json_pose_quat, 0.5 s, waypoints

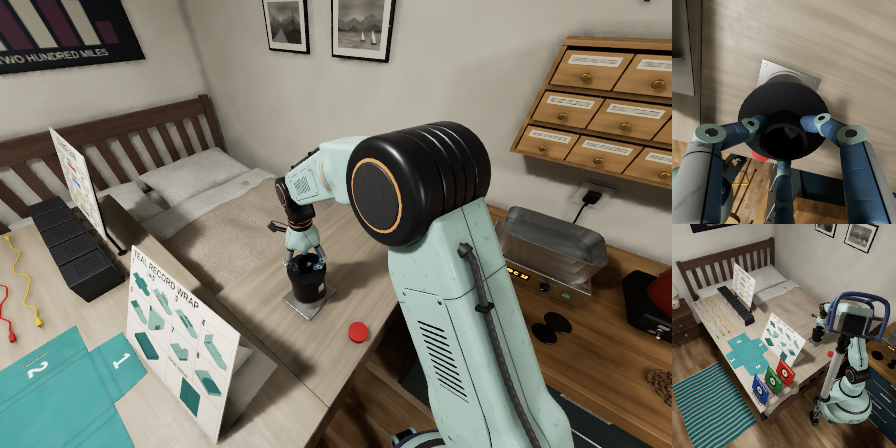R 504 105 170, -2 0 -100, 34 -94 0, 43, tips 0 -30 146, 25 15 146, -25 15 146. Base. Camera 51 181 719, 70 -26 -66, -35 -94 0
{"arm": {"position": [0.504, 0.105, 0.170], "rotation": [0.001, 0.985, 0.175, -0.008], "gripper": 0.043, "thumb": [0.000, -0.030, 0.146], "index": [0.025, 0.015, 0.146], "middle": [-0.025, 0.015, 0.146]}, "base": [0.000, 0.000, 0.000]}

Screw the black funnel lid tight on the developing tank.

{"arm": {"position": [0.505, 0.104, 0.171], "rotation": [0.007, 0.921, -0.390, -0.006], "gripper": 0.028, "thumb": [0.000, -0.002, 0.132], "index": [-0.010, -0.006, 0.124], "middle": [0.009, -0.005, 0.125]}}
